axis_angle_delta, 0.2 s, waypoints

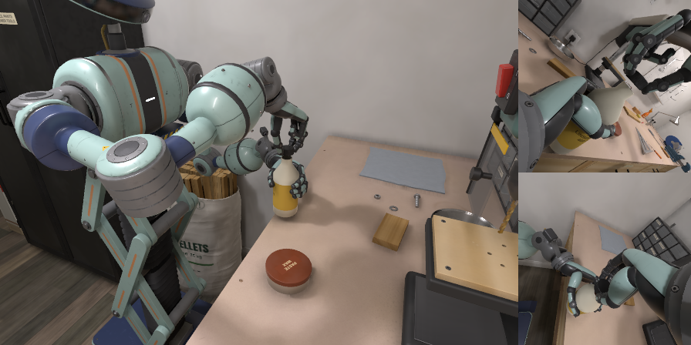R 465 82 206, 1 -2 -100, 48 88 -1, 25, tips 15 27 124, 24 67 125, 6 68 125, -10 43 55. L 470 56 111, 9 -99 -10, -100 -9 -2, 40, tips 16 -19 124, 21 -76 124, 4 -72 125, -13 -78 121. Camera 694 -588 529, -36 79 -49, 91 42 0

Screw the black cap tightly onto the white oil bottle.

right position: 0.1 -0.2 -1.6; rotation: -0.08 0.73 0.68 0.3; gripper: 1.1; thumb: 0.2 2.9 -1.1; index: -0.2 -1.5 -0.4; middle: -0.1 -1.6 -0.6; ring: 0.0 -0.1 0.0
left position: 0.0 0.1 0.1; rotation: 0.99 -0.07 -0.08 0.1; gripper: 2.6; thumb: 0.3 -2.7 -0.5; index: -0.1 1.6 -0.2; middle: 0.0 0.9 -0.3; ring: 0.0 0.4 -0.1
